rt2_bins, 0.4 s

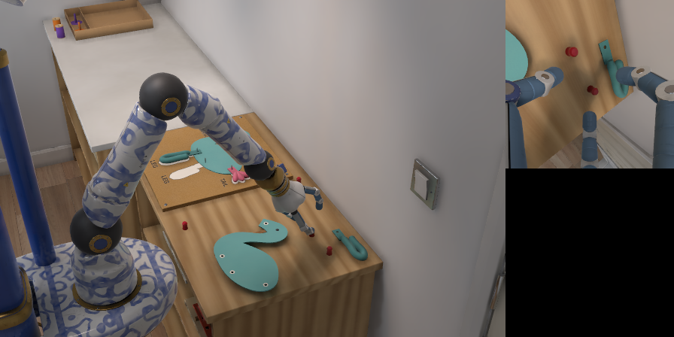R 596 29 97, 55 3 -83, 55 -77 33, 64, tips 0 -40 147, 35 20 147, -35 20 147. Base. Camera -36 -1138 1151, 31 77 -56, 92 -39 -2

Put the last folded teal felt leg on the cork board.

0 179 84 114 87 151 182 140 128 128 128 128 128 128 128 128 128 128 128 128
